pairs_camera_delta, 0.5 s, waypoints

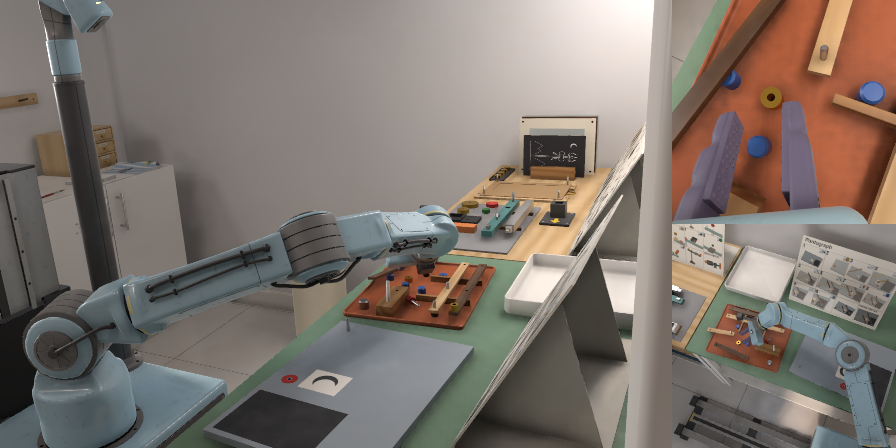R 178 88 1426, -4 38 92, 99 -10 9, 29. Base. Camera 559, -7 -96 -28

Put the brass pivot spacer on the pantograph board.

position x=-5 y=+26 z=+32 rotation rx=+0.0 ry=+0.2 rz=+0.3 | base forward=+0 left=+0 turn_left=+0.0
